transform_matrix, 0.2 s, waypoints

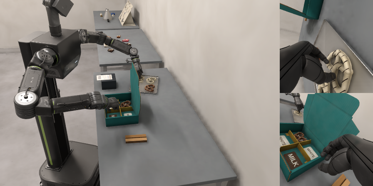R 443 -197 168, -9 32 -94, 60 77 21, 14, tips 13 26 105, 20 52 105, 6 52 105, -8 34 56, -18 33 50. L 460 444 35, 42 5 -91, -14 99 -1, 14, tips 12 -21 105, 12 -58 105, 6 -37 62, -8 -34 55, -17 -32 50. Base. Camera 805 -1187 945, -17 82 -54, 97 22 3
right matrix: -0.794 0.602 -0.087 0.443 0.550 0.771 0.320 -0.197 0.260 0.207 -0.943 0.168; gripper: 0.014; thumb: 0.013 0.026 0.105; index: 0.020 0.052 0.105; middle: 0.006 0.052 0.105; ring: -0.008 0.034 0.056; little: -0.018 0.033 0.050
left matrix: -0.898 -0.145 0.415 0.460 -0.134 0.989 0.054 0.444 -0.419 -0.008 -0.908 0.035; gripper: 0.014; thumb: 0.012 -0.021 0.105; index: 0.012 -0.058 0.105; middle: 0.006 -0.037 0.062; ring: -0.008 -0.034 0.055; little: -0.017 -0.032 0.050
base: 0.000 0.000 0.000

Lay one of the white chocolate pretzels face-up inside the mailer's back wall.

right matrix: -0.794 0.602 -0.086 0.443 0.550 0.771 0.320 -0.197 0.259 0.207 -0.943 0.168; gripper: 0.013; ring: -0.009 0.034 0.055; little: -0.017 0.033 0.050
left matrix: -0.898 -0.145 0.415 0.460 -0.134 0.989 0.056 0.443 -0.419 -0.005 -0.908 0.016; little: -0.018 -0.033 0.050
